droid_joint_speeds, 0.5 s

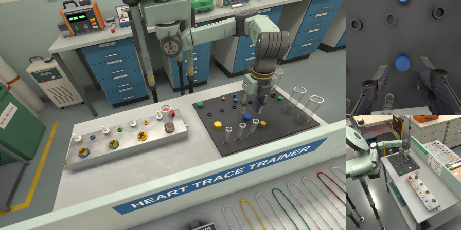R joints -75 99 81 104 79 96 158, 676 188 68, 0 0 -100, 13 99 0, 43. Torso joints 605. Base. Camera 1040 -175 521, -69 11 -71, 26 96 -11

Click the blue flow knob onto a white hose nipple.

[0.00, -0.07, 0.09, 0.05, 0.09, -0.07, -0.02, 0.64, 0.000, 0.000, 0.000, 0.000]
